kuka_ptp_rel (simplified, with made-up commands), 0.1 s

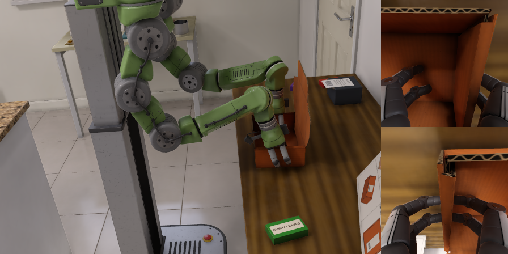R joints -15 -24 37 94 140 108 70, 452 -121 21, 31 -1 -95, 2 100 0, 14, tips 18 -11 128, 18 19 127, -18 19 128, -18 -10 128. L joints -15 -13 43 73 135 130 56, 450 94 13, 0 -3 -100, 3 100 -3, 70, tips 19 39 139, 18 -47 143, -18 -31 131, -18 39 139. Torso joints 731. Base. Camera 294 -1319 849, -10 87 -49, 99 6 -11

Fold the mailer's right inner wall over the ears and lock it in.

R: GRIP(14.7)
L: GRIP(71.2)
